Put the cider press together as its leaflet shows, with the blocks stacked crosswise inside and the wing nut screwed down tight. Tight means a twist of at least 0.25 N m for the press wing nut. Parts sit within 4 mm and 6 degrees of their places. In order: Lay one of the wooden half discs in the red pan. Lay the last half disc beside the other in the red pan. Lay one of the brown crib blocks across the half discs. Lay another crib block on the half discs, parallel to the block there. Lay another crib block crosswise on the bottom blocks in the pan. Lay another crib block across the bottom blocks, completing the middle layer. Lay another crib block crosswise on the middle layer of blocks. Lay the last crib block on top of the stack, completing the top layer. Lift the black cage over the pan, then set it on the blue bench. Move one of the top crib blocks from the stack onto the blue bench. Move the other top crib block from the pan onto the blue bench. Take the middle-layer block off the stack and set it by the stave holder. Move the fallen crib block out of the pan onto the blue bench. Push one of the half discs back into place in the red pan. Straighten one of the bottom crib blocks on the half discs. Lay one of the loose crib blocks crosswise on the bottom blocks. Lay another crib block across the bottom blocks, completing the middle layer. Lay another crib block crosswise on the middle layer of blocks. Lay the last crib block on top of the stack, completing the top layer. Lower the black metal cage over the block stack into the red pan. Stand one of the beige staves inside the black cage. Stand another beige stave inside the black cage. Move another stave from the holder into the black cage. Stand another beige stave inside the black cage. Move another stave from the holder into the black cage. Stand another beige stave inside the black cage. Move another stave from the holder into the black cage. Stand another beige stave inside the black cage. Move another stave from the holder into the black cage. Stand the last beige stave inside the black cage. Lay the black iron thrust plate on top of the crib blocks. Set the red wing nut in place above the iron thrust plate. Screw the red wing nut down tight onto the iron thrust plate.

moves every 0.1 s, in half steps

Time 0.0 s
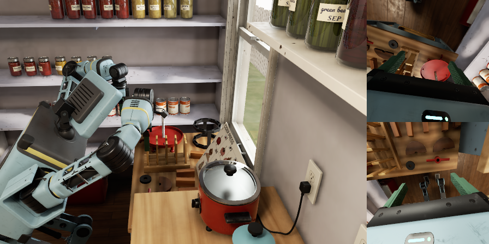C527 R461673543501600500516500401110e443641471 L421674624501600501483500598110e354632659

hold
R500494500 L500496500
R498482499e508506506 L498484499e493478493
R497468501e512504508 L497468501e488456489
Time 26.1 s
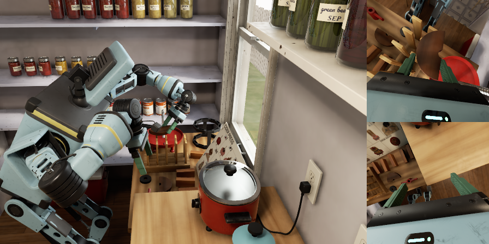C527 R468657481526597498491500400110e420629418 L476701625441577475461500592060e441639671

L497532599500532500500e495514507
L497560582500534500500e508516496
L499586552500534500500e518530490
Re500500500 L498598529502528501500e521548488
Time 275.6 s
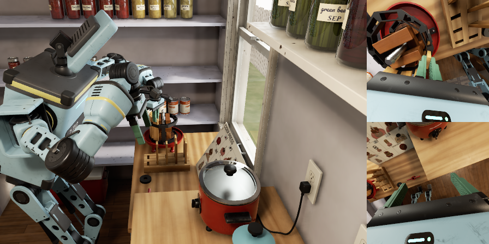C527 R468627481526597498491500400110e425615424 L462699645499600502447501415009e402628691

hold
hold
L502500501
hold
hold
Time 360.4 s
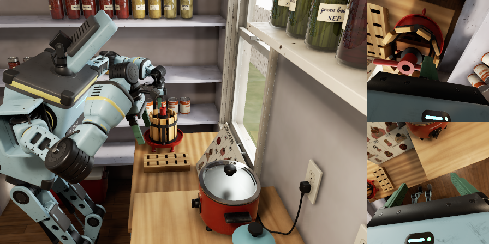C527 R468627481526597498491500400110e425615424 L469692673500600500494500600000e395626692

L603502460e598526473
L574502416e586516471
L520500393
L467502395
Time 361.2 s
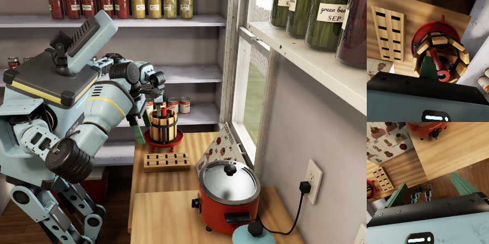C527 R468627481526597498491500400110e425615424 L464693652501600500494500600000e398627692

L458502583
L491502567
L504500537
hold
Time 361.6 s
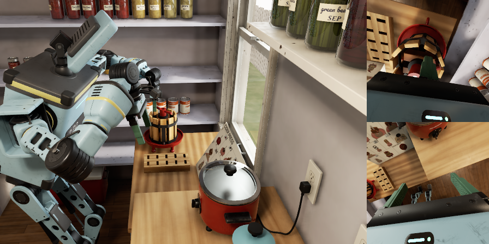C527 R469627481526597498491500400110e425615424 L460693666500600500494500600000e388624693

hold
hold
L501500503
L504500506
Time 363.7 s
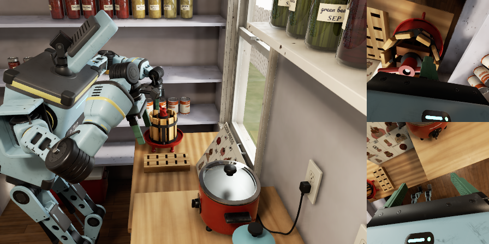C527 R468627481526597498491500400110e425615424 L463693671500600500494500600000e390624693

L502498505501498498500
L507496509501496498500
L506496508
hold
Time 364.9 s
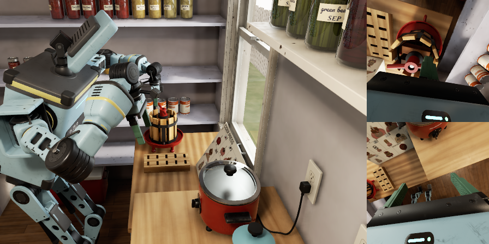C527 R468627481526597498491500400110e425615424 L461684669501600500492500600000e387623693

L459440471
L444444459
L437450455499500502540
L441456456499500502540
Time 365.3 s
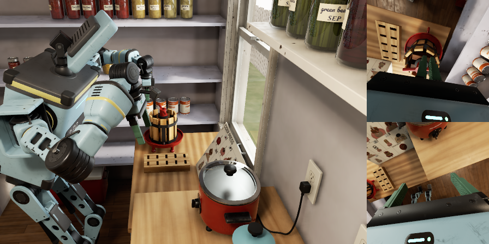C527 R468627481526597498491500400110e425615424 L449673661501600500492500600014e379620694

L448462461499500502540
L465472473499500502540
L479484486499500502540
L491494495500500500529
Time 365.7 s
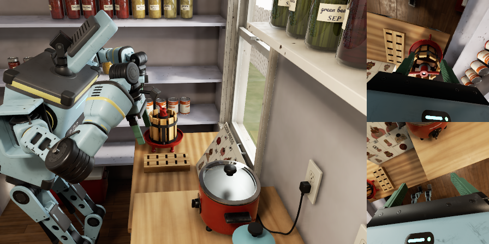C527 R468627481526597498491500400110e425615424 L442667656500600501492499600072e374618694

L498500499500500500500
hold
hold
hold
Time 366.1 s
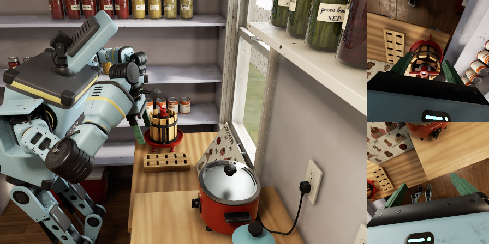C527 R468627481526597498491500400110e425615424 L442668656501600501492499600079e374618693

hold
hold
hold
hold
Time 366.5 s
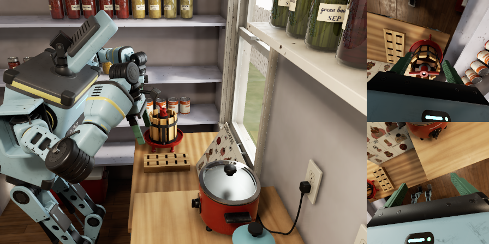C527 R468627481526597498491500400110e425615424 L442668656500600501492499600079e374618693

hold
hold
hold
hold
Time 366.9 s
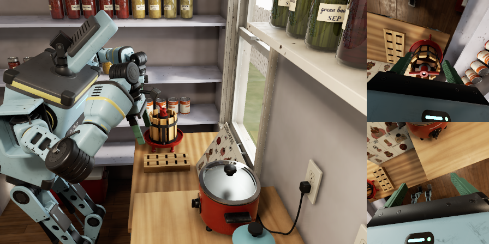C527 R468627481526597498491500400110e425615424 L442668656500600501492499600079e374618693

done
